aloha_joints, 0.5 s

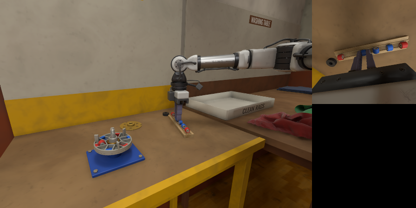R joints 27 92 -93 96 -88 86 -23, 740 188 36, 0 0 -100, -100 -3 0, 14. Torso joints 587. Base. Camera 137 385 265, 95 -16 -26, -17 -99 0
[0.475, 1.614, -1.630, 1.678, -1.538, 1.508, -0.397, 0.12, 0.587, 0.000, 0.000, 0.000]

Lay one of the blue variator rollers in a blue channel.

[0.463, 1.642, -1.604, 1.685, -1.508, 1.533, -0.361, 0.08, 0.587, 0.000, 0.000, 0.000]
